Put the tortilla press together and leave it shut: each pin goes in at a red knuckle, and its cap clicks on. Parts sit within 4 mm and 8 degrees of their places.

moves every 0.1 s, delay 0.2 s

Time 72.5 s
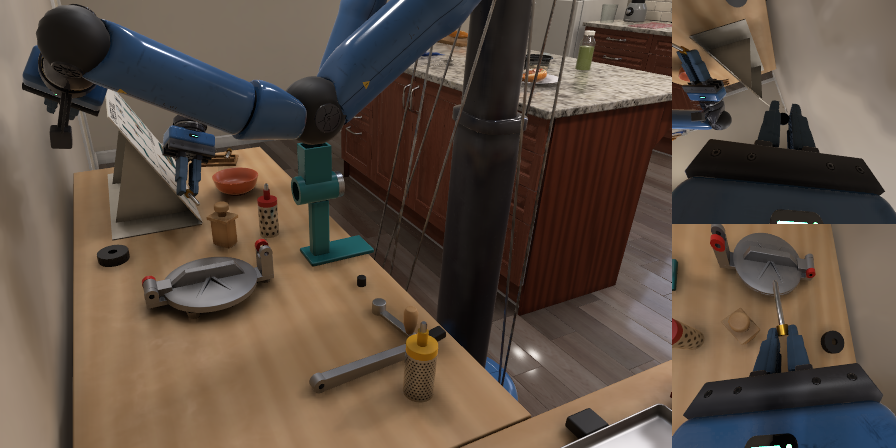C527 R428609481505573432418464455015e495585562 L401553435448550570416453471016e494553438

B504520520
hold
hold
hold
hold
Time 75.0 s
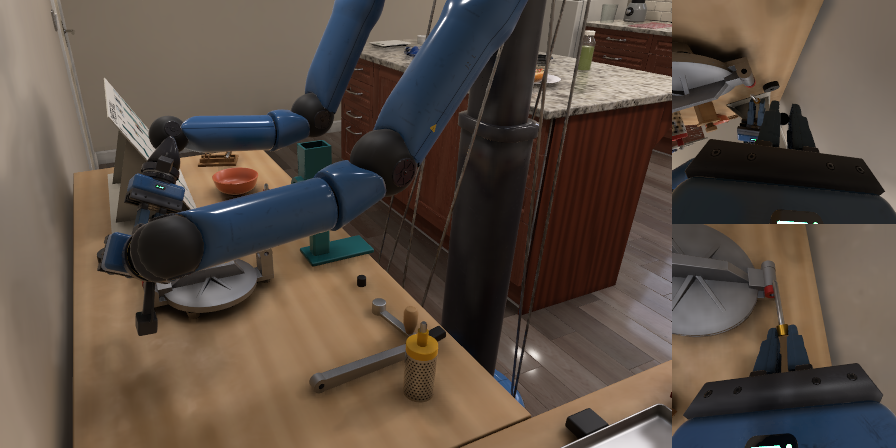C527 R413622455488572432419453464015e488581536 L419609418442550564420453464016e519570425

hold
hold
L500499500
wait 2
L500499500
hold
R500500500
R499504503
R497509506
R496515509500501500500
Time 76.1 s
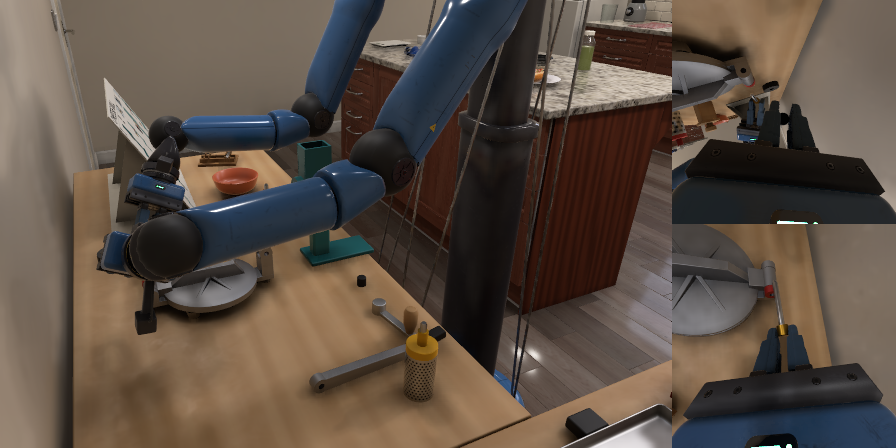C527 R413623455488572432419453464015e488581536 L419608418442551564420453464016e519570425

R496516508500502500500
R499512503
R501505496
R503501493
R504499492
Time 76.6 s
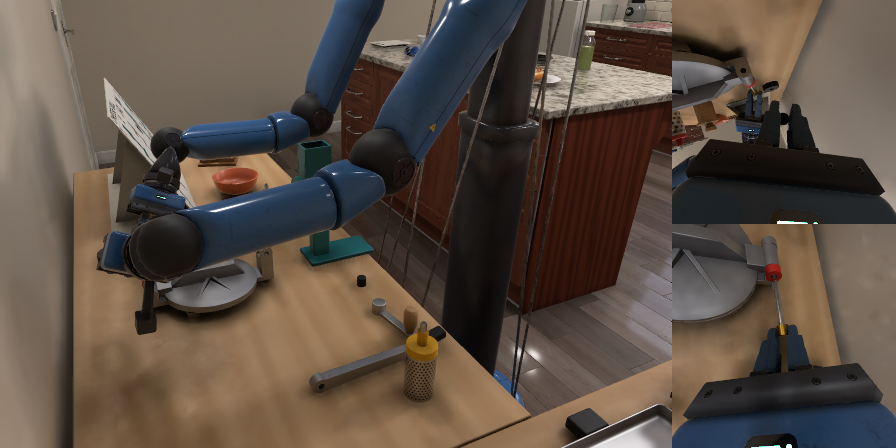C527 R411629458487572432419453466015e488582537 L419608418442551564420453464016e519570425

R504499492
R504500492
R503500494
R502500496
R501500498500500500500
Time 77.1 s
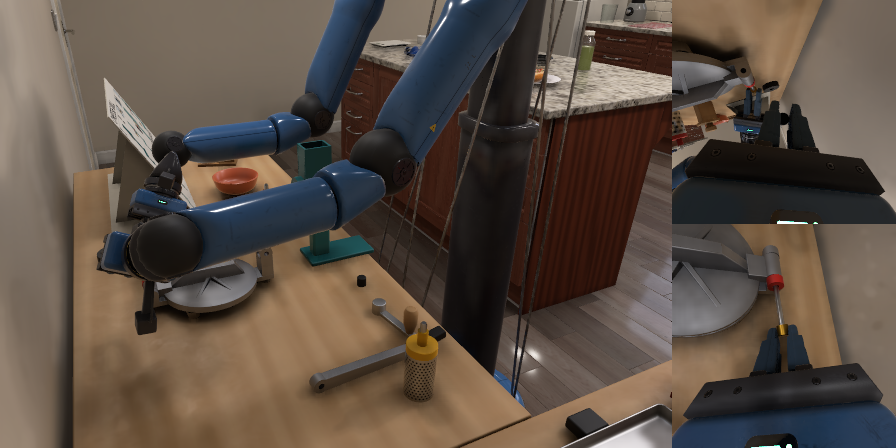C527 R413630454487572432419453466015e488581535 L419608418442551564420453464016e519570425

hold
hold
hold
hold
R502499497
R503499493
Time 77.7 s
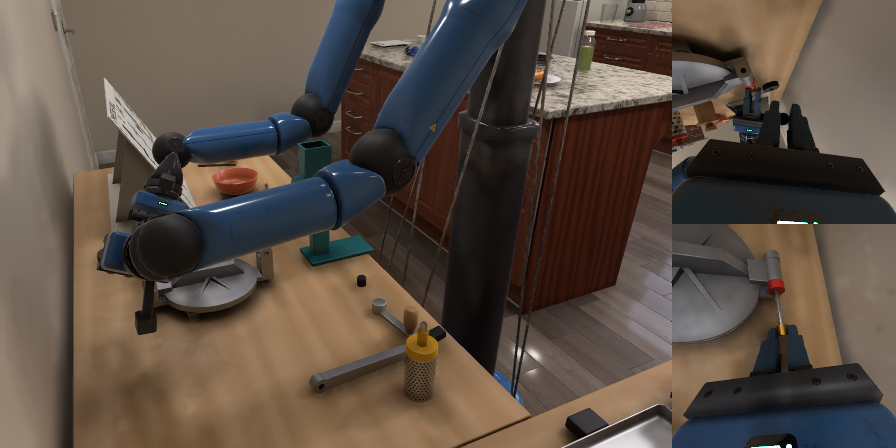C527 R413630453487572432419453466015e489581535 L419608418442551564420453464016e519570425

R505499489
R506499486
R506500485
R506500485
R505499487
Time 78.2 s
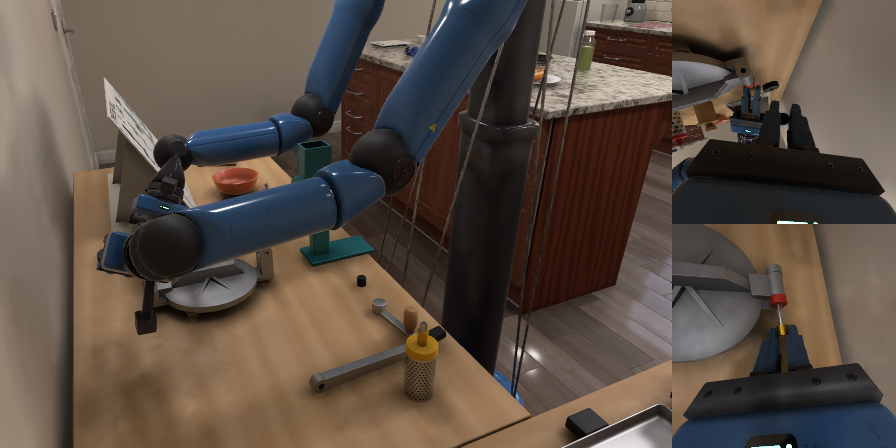C527 R416630447487572432419453466015e489581533 L419608418442551564420453464016e519570425

R504499489
R503500492
R502500495499501500500
hold
hold
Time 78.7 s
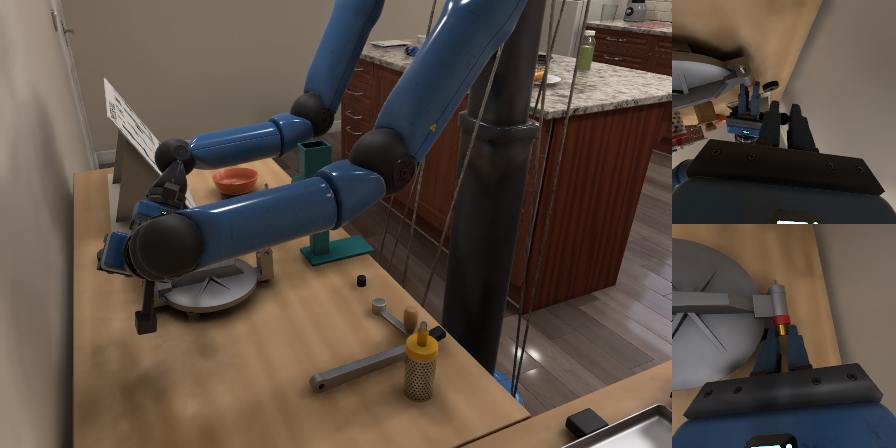C527 R418630441487572432419453466015e489580530 L419608418442551564420453464016e519570425

hold
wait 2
L502504500
L504510500
L507519500
L509525500
